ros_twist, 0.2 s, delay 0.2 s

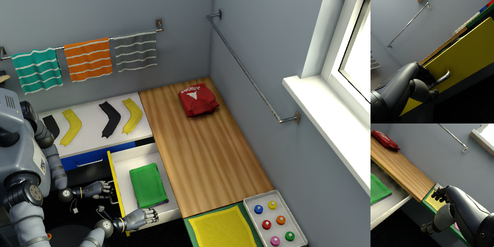R 479 -266 933, 41 11 -90, 88 22 43, 80, tips 15 -1 124, 21 94 125, 4 94 125, -13 95 121, -28 96 107. L 348 61 715, 64 0 -77, -77 0 -64, 20, tips 15 -29 124, 21 -64 125, 4 -64 126, -13 -65 122, -28 -67 109. Base. Camera 401 -1091 2397, 21 66 -73, 95 -31 -1

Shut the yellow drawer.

right_twist: {linear: {x: 0.000, y: 0.000, z: 0.000}, angular: {x: 0.00, y: 0.00, z: 0.00}}
right_gripper: {position: 0.080}
right_thumb: {thumb_x: 0.000, thumb_y: 0.000, thumb_z: 0.000}
right_index: {index_x: 0.000, index_y: 0.000, index_z: 0.000}
right_middle: {middle_x: 0.000, middle_y: 0.000, middle_z: 0.000}
right_ring: {ring_x: 0.000, ring_y: 0.000, ring_z: 0.000}
right_little: {little_x: 0.000, little_y: 0.000, little_z: 0.000}
left_twist: {linear: {x: 0.000, y: 0.000, z: 0.000}, angular: {x: 0.00, y: 0.00, z: 0.00}}
left_gripper: {position: 0.008}
left_thumb: {thumb_x: 0.000, thumb_y: -0.012, thumb_z: 0.000}
left_index: {index_x: 0.000, index_y: 0.018, index_z: 0.001}
left_middle: {middle_x: 0.000, middle_y: -0.011, middle_z: 0.001}
left_ring: {ring_x: 0.000, ring_y: 0.014, ring_z: 0.000}
left_little: {little_x: 0.000, little_y: 0.014, little_z: 0.000}
cmd_vel: {linear: {x: 0.000, y: 0.000}, angular: {z: 0.00}}
